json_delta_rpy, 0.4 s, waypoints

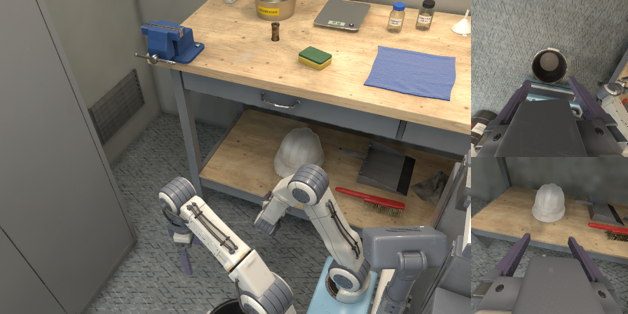R 600 -436 186, 12 -87 -47, -99 -13 0, 80. L 654 73 480, 0 0 -100, 29 -96 0, 80. Camera 239 538 1420, 35 -62 -70, -90 -43 -6

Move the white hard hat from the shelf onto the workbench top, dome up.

{"right": {"position": {"x": 25.5, "y": -156.0, "z": -6.0}, "rotation": {"roll": 2.1, "pitch": 2.8, "yaw": -3.9}}, "left": {"position": {"x": -0.4, "y": 0.4, "z": -2.5}}}
